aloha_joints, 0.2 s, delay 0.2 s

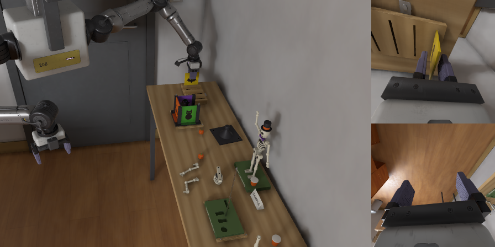R joints 82 37 -77 90 83 -98 52, 579 -204 268, 0 0 -100, 0 100 0, 94. L joints 51 110 -101 89 109 -44 38, 144 739 94, 0 0 -100, -93 37 0, 26. Torso joints 380. Base. Camera 1575 -401 1166, -62 49 -62, 57 82 7
[0.898, 1.921, -1.765, 1.556, 1.909, -0.764, 0.656, 0.28, 1.425, 0.652, -1.343, 1.575, 1.454, -1.710, 0.902, 1.00, 0.380, 0.000, 0.000, 0.000]

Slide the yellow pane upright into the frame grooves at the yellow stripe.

[0.895, 1.904, -1.781, 1.545, 1.908, -0.746, 0.655, 0.00, 1.425, 0.652, -1.343, 1.575, 1.454, -1.710, 0.902, 1.00, 0.380, 0.000, 0.000, 0.000]
